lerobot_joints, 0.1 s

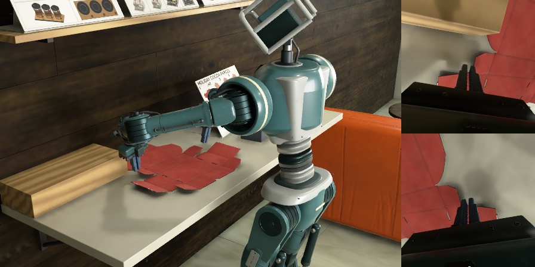R joints 70 39 -87 79 81 -65 40, 551 -196 50, 13 20 -97, -1 -98 -20, 5. L joints 74 42 -91 79 86 -62 36, 555 213 56, 14 -21 -97, -2 -98 21, 6. Torso joints 477. Base. Camera -779 1362 830, 62 -71 -34, -76 -65 -1
{"right_j1.pos": 70.4, "right_j2.pos": 39.4, "right_j3.pos": -86.6, "right_j4.pos": 78.5, "right_j5.pos": 81.2, "right_j6.pos": -65.0, "right_j7.pos": 39.7, "right_grip.pos": 5, "left_j1.pos": 73.9, "left_j2.pos": 41.8, "left_j3.pos": -91.4, "left_j4.pos": 78.5, "left_j5.pos": 85.6, "left_j6.pos": -61.9, "left_j7.pos": 36.2, "left_grip.pos": 6, "t1.pos": 476.5, "forward.pos": 0.0, "left.pos": 0.0, "turn_left.pos": 0.0}

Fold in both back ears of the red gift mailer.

{"right_j1.pos": 68.4, "right_j2.pos": 38.3, "right_j3.pos": -88.3, "right_j4.pos": 75.8, "right_j5.pos": 81.5, "right_j6.pos": -61.1, "right_j7.pos": 38.2, "right_grip.pos": 0, "left_j1.pos": 70.8, "left_j2.pos": 39.3, "left_j3.pos": -91.7, "left_j4.pos": 74.0, "left_j5.pos": 84.9, "left_j6.pos": -58.9, "left_j7.pos": 34.2, "left_grip.pos": 0, "t1.pos": 477.1, "forward.pos": 0.0, "left.pos": 0.0, "turn_left.pos": 0.0}
